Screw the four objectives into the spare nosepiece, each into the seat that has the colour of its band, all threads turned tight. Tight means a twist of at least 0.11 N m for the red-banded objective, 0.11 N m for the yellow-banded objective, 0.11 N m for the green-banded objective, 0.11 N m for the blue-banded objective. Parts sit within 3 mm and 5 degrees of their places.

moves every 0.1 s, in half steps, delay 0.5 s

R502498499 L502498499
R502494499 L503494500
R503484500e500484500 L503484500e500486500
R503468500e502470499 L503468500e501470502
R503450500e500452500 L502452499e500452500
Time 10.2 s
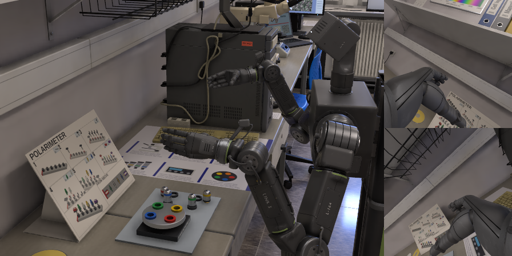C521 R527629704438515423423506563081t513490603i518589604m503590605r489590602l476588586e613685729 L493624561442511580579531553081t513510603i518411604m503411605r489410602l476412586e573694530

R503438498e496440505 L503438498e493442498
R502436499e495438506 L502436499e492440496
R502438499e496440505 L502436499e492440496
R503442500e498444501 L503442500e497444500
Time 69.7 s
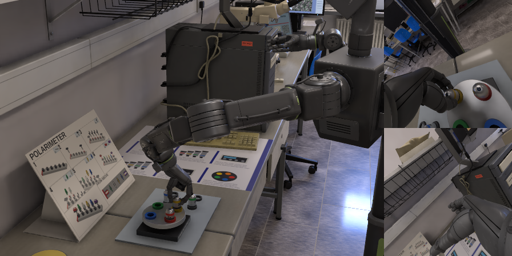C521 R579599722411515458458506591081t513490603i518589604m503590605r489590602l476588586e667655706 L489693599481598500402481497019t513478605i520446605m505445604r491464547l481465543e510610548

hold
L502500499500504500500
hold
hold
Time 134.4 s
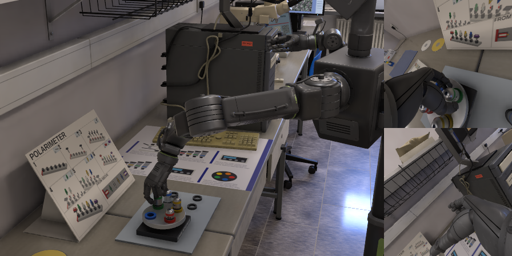C521 R579599722411515458458506591081t513490603i518589604m503590605r489590602l476588586e667655706 L475693604513598515567480571032t512483604i520439605m506439605r491466555l482467550e509607553

hold
hold
Lt500496500i500503500m499504500
Lt500495500i500504500m499505500
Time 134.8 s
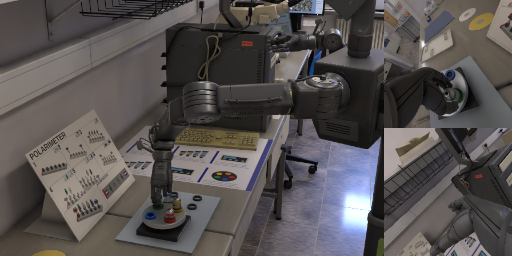C521 R579599722411516458458506591081t513490603i518589604m503590605r489590602l476588586e667655707 L475693604501598519504481598032t512483604i520439605m506439605r491466555l482467550e507603565

L502498499500502500500t500495500i500504500m500505500
L502498499500506500500t500495500i500504500m500505500
L502498499500518500500t500496500i500505500m500501500
L500500500500534500500t501494498i499503499m500503498
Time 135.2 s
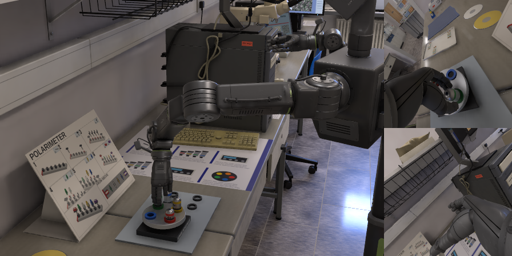C521 R579599722411515458458506591081t513490603i518589604m503590605r489590602l476588586e667655706 L475693604501598519501481598031t512483604i520439605m506439605r491466555l482467550e507603566

L500500500500572500500t502482494i499508497m500509496r500500498l500500498
L500500500501608502500t503473489i498513495m500514494l501500498e503480468
L500498500501636502500t502479493i499510497m500511496r500500497e506486442
L501498502501646502500t502476491i498511497m499513495l501499498e511508419
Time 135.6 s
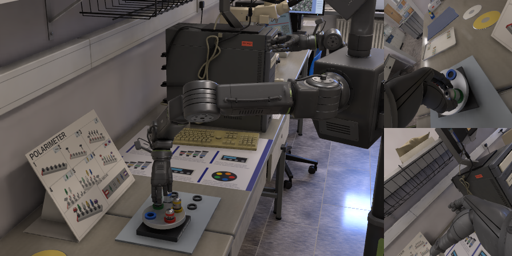C521 R579599722411515458458506591081t513490603i518589604m503590605r489590602l476588586e667655706 L475693604501598519503481598023t512478605i520443605m505443606r491466555l482467550e507603566

Re498502504 L501498502500650500500t502474489i498512496m499514494r500500498e521536399
L500498503500650500500t502471487i498514495m499516493r500500498l500500498
L501498502500650500500r500500498l500500498
L501498502503648500500r500500498e527510427
